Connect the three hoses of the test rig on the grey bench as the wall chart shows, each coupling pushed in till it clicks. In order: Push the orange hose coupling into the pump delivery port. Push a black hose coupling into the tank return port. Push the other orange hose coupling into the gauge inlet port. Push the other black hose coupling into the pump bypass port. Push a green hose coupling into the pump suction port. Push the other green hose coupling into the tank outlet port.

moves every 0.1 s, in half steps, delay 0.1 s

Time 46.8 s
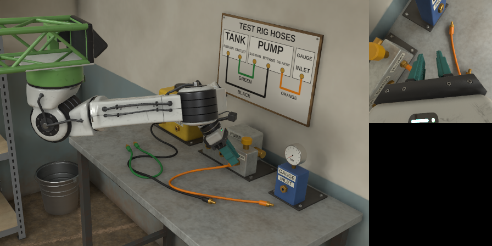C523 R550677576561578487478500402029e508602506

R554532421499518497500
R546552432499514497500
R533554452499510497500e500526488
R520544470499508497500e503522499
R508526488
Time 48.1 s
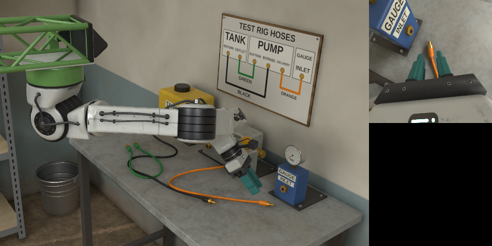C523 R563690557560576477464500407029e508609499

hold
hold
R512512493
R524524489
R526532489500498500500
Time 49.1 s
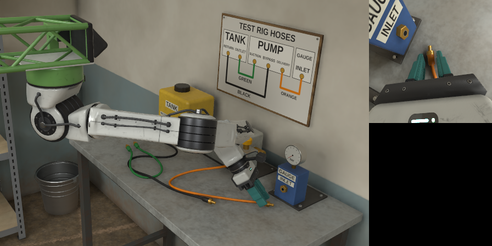C523 R570700555560576477465500406029e508616500

hold
R500498500500500500470
hold
hold
hold
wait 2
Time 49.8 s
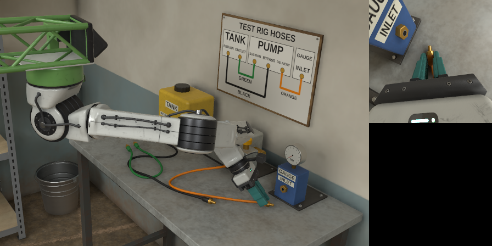C523 R570700555560576477465500406015e508616500

hold
hold
R497478498500496500500
R495452497500490500500
R493434493502480501500
R491430492501472503500
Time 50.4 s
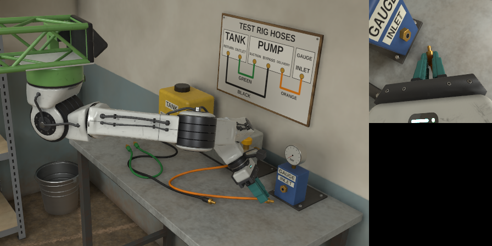C523 R569693555562576481470500405014e507610495

R494440491499466502500
R495460492499464502500
R498474492502464501500
R498480492502464501500
R498484492500464500500
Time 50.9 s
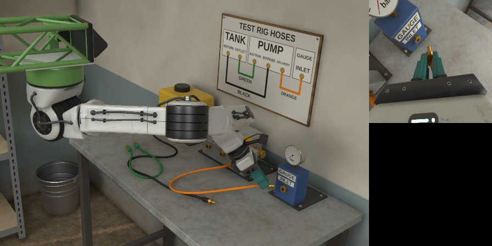C523 R568681552563577501502500400014e500601481

R499488494500464500500e476484463
R502492494501464503500
R503498495501464503500
R508504495500464500500
R511514498500464500500
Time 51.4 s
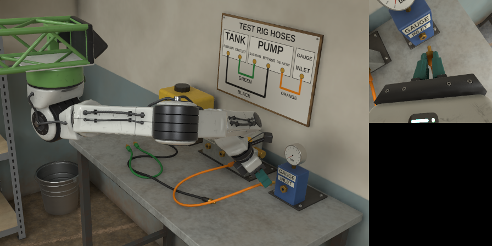C523 R568679551559578522535500406014e495600472

R517526504501464503500
R523536508500466500500
R527538513501476498500
R525534516500488500500
R514520511
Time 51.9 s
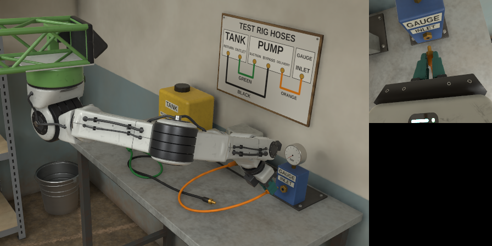C523 R574687553550578537559500419014e496613472

hold
hold
hold
R508500505
R514500511
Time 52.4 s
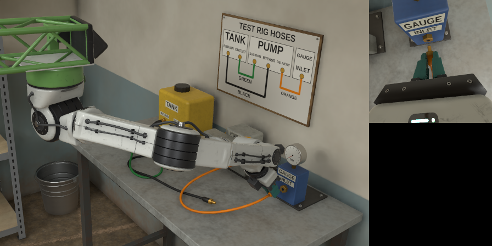C523 R575689554550579537560500420014e497614473

R515498514
R514498511
R516500513
R517500514501500498500
R521500516
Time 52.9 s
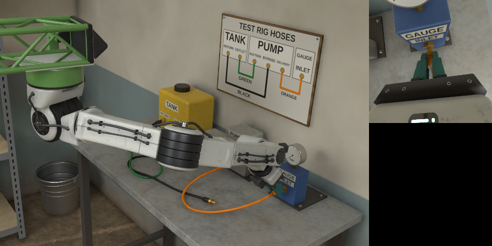C523 R579689557549579537560500420014e499616477

R521500516
R521500516
R512498510
R505498503
R498498499
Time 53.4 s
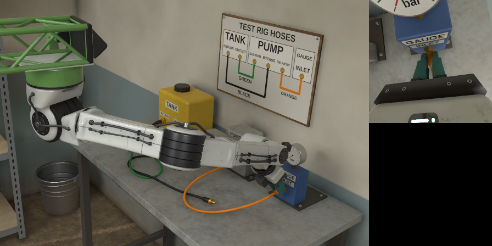C523 R581689558549579536560500420014e500616478

R497498498
hold
R497498501
hold
R497498501500500500516
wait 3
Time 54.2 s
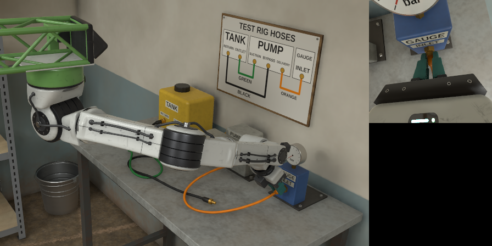C523 R581689558550578537559500420014e500616478

hold
hold
R497496498
R484482492
R468462487
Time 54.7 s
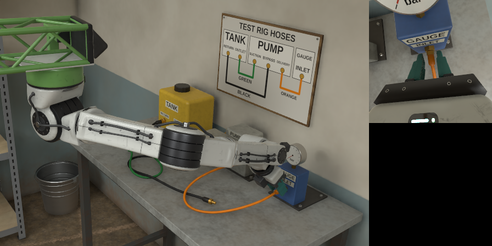C523 R580688558550578537560500420030e499614476

R447446482500506500500
R431444481499516502500
R430458490499526502500
R436476499499534502500
R442488505499538502500
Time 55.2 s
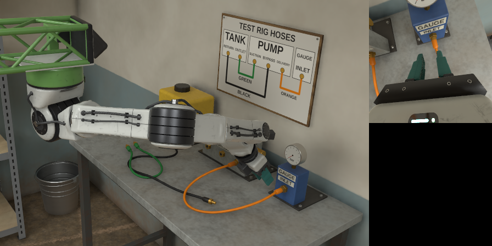C523 R564677554555579529548500412030e494595473

R446492506499538502500
R450496508500538500500
R450496508500538500500e517488537
R447498508500538500500e519488541
R447500508499538502500
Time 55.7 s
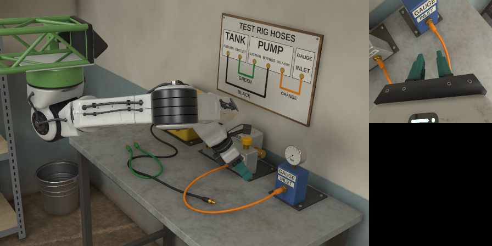C523 R550675556561579509514500401030e497590480

R450502508499538502500
R450504508500540500500
R448504507500540500500
R447506508499538502500
R447510508499538502500
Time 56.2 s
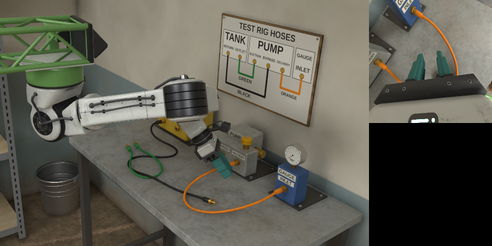C523 R536676558560579487478501402030e503592493

R445518507499536502500
R442536508499534502500
R442552508500532500500
R452556507500522500500
R469548504499510502500e510536535
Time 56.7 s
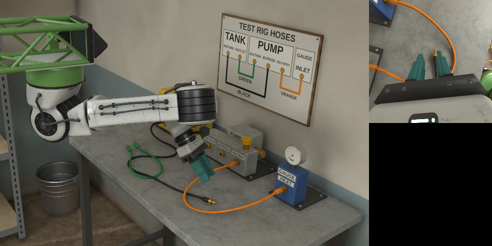C523 R521685560552579469449501414030e509604507

R484528502499504502500
hold
hold
hold
R512512493500504500500
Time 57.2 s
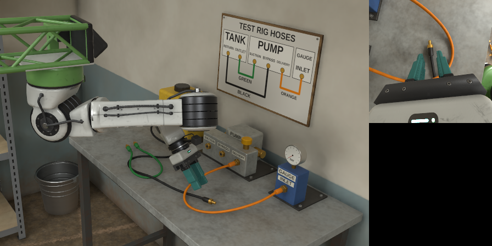C523 R518690560551580467446500416030e510606509

R522526488500508500500
R524532485500510500500
R522532488500508500500
R515532491
R509528494
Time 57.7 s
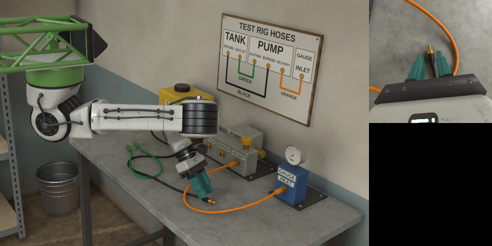C523 R523698557549580464441499419030e510611508

R504514498
R501504498
R498500499
R498500499500500500470
hold
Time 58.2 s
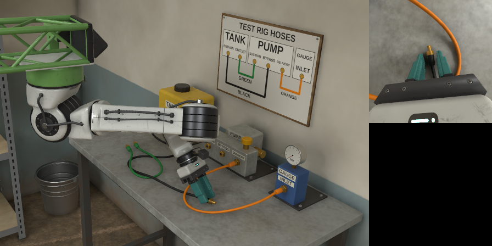C523 R524700557549580464441500419030e510613508

hold
hold
hold
hold
hold
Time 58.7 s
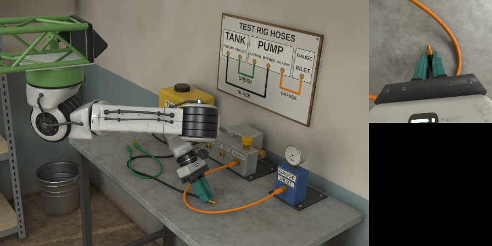C523 R524700557549580464441500419014e510613508

hold
R505488503500492500500
R512474508502484501500
R518460512502476501500
R524454518502468501500
R526454526500464500500
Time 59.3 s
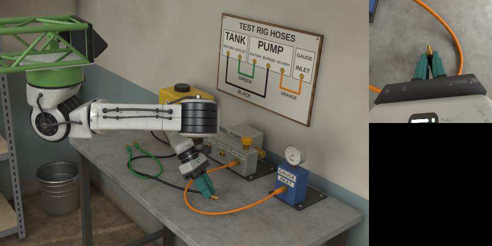C523 R527694559553580472453500412014e509605504

R525458531500464500500
R524462540502464501500
R524464544502466501500
R522468550500466500500
R521472552500464500500
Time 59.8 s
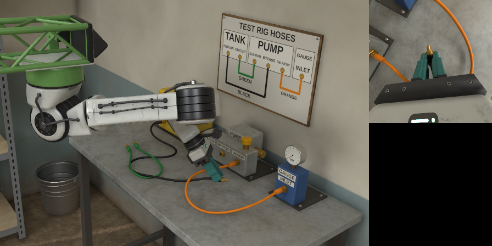C523 R534684569558581490484500401014e507597502

R516476553502464501500
R507478555502464501500
R498484558500464500500e500490512
R489492562500464500500e501492520
R478498564502464501500
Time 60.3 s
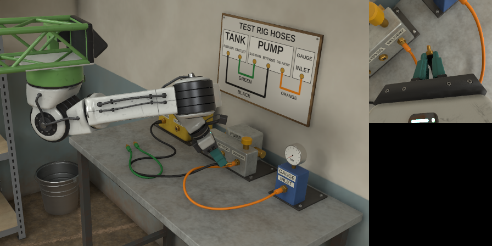C523 R536678584558581510518500402014e506594505

R471504567502464501500
R465510568500464500500
R466514571500466500500
R478526571500468500500
R493538567500472500500e509528544
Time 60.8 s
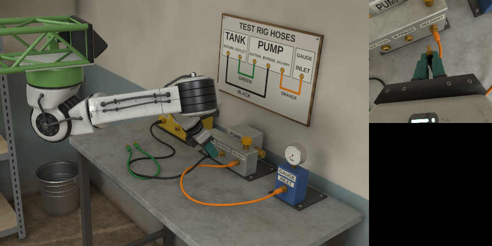C523 R528681603551581529549500413014e509598514

R503542550502482501500
R509534534502490501500
R508520517500494500500
hold
hold
